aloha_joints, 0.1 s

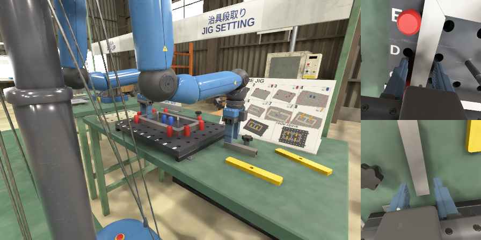R joints 11 -5 100 0 -96 78, 402 -276 48, 0 0 -100, -100 -2 0, 42. L joints -2 -14 112 0 -99 2, 341 206 60, -2 0 -100, 0 -100 0, 42. Torso joints 796. Base. Camera -187 -556 306, 69 66 -29, 69 -73 0
[-0.036, -0.250, 1.949, 0.001, -1.721, 0.033, 0.44, 0.186, -0.079, 1.754, 0.002, -1.677, 1.363, 0.44, 0.796, 0.000, 0.000, 0.000]

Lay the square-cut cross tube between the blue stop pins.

[-0.031, -0.247, 2.012, 0.001, -1.787, 0.028, 0.44, 0.189, -0.077, 1.713, 0.002, -1.638, 1.360, 0.44, 0.796, 0.000, 0.000, 0.000]
